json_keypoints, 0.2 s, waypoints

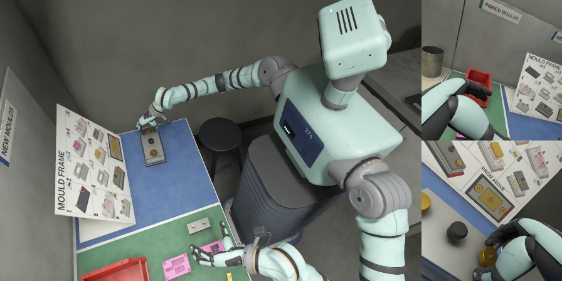R 521 -375 863, -2 -1 -100, 98 -17 -1, 35, tips 12 15 104, 20 63 105, 5 63 105. L 438 165 1029, 21 -87 -44, -94 -30 15, 81, tips 13 10 103, 18 -89 104, 3 -89 105. Base. Camera 512 307 1682, -23 -54 -81, -94 34 4
{"right": {"points": [523.2, -373.8, 983.1, 494.0, -370.4, 863.6, 548.5, -379.9, 862.8], "thumb": [12.4, 15.4, 104.4], "index": [19.9, 63.4, 105.1], "middle": [5.4, 63.4, 105.5]}, "left": {"points": [413.5, 269.5, 1081.8, 390.8, 149.7, 1036.3, 485.6, 179.9, 1021.0], "thumb": [12.7, 10.3, 103.3], "index": [17.8, -89.0, 104.3], "middle": [3.4, -89.5, 105.3]}, "base": [0.0, 0.0, 0.000]}

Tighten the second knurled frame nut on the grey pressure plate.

{"right": {"points": [523.2, -377.0, 985.3, 495.8, -385.3, 865.5, 548.4, -368.9, 865.0], "index": [19.9, 62.4, 105.0], "middle": [5.4, 63.9, 105.4]}, "left": {"points": [413.6, 269.4, 1081.7, 391.0, 149.5, 1036.3, 485.7, 179.7, 1020.9]}, "base": [0.1, 0.0, 0.000]}
